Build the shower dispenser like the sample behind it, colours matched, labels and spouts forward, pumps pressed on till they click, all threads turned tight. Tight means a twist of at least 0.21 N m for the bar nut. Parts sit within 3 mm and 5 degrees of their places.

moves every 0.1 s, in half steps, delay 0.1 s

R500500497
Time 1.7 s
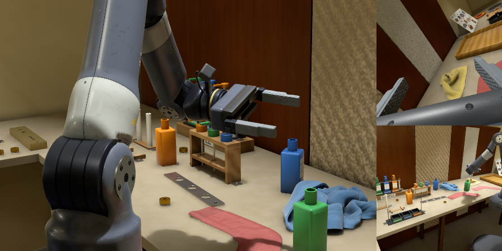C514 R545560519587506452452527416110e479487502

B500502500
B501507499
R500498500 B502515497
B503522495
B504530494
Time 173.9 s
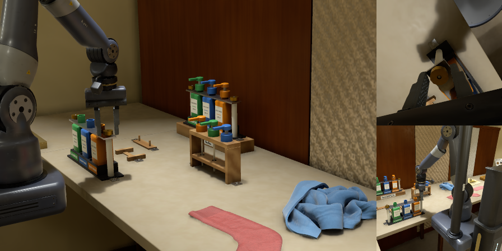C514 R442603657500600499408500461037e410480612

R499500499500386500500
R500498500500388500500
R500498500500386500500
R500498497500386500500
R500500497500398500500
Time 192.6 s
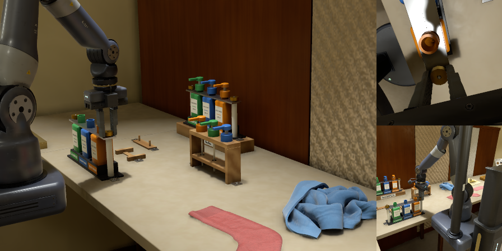C514 R442604657500600499586500550025e410481613

R500500497500534500500
R500500497500534500500
R501500499500534500500
R501500499500534500500
R501500499500536500500
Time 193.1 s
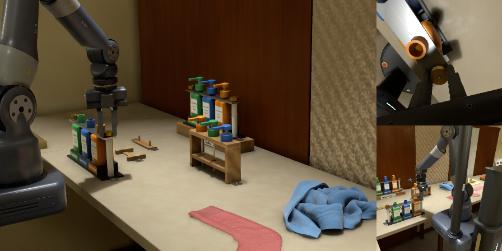C514 R442604657500600499598500521025e410481613

R501500499499536499500
R501500499499534499500
R501500499500534500500
R501500499500526500500
R501500499500498500500
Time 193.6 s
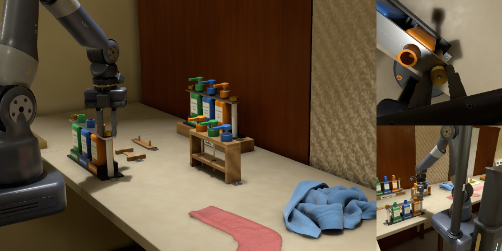C514 R442604657500600499600500490025e410481613

hold
hold
hold
hold
R501500499500518500500
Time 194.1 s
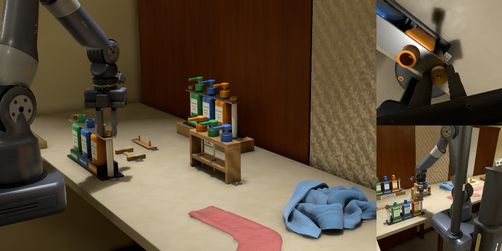C514 R442604657500600499600500492025e410481613

R501500499500534500500
R501500499500528500500
hold
hold
R501500499500504500513
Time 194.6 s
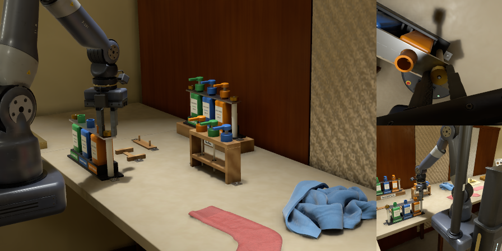C514 R442604657500600499597500478025e410481613

hold
hold
hold
R499498499
hold
hold
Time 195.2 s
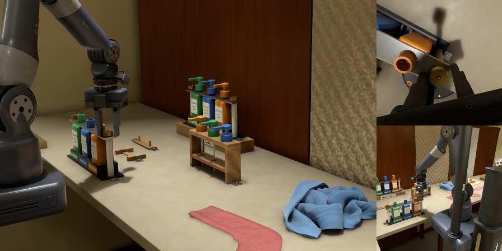C514 R442604657500600499597500476038e410481613

hold
R500480497
R503462497501498499500
R511456497501490499500
R523458494501478499500
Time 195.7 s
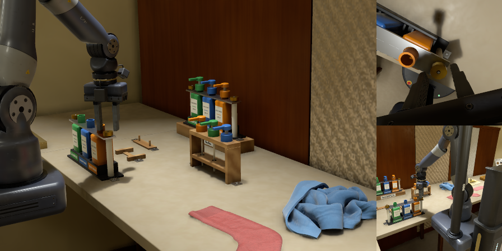C514 R443598657500600499598500479038e408479608

R540470491503460497500
R554482486504446496503
R562490486504440493500
R566492484504434490500
R569492484503432489500
